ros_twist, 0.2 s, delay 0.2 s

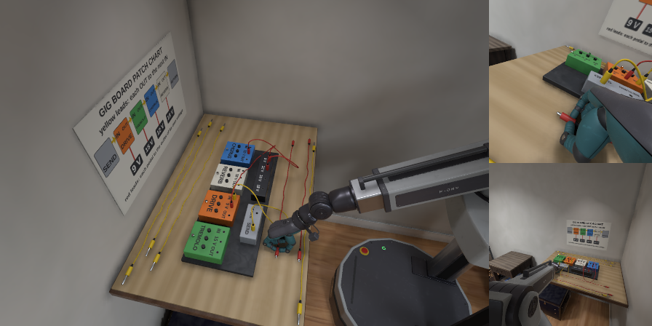R 598 260 3, -6 32 -95, 99 17 0, 0, tips 19 38 102, 19 58 102, 7 32 72, -8 28 65, -17 31 58. Base. Camera 541 708 902, 24 -65 -72, -94 -34 -1

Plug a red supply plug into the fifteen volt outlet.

twist: {linear: {x: -0.003, y: 0.013, z: 0.075}, angular: {x: 0.02, y: -0.01, z: -0.02}}
gripper: {position: 0.000}
thumb: {thumb_x: 0.000, thumb_y: 0.000, thumb_z: 0.000}
index: {index_x: 0.000, index_y: 0.000, index_z: 0.000}
middle: {middle_x: 0.000, middle_y: 0.002, middle_z: -0.006}
ring: {ring_x: 0.000, ring_y: 0.001, ring_z: -0.005}
little: {little_x: 0.000, little_y: 0.000, little_z: 0.000}
cmd_vel: {linear: {x: 0.000, y: 0.000}, angular: {z: 0.00}}
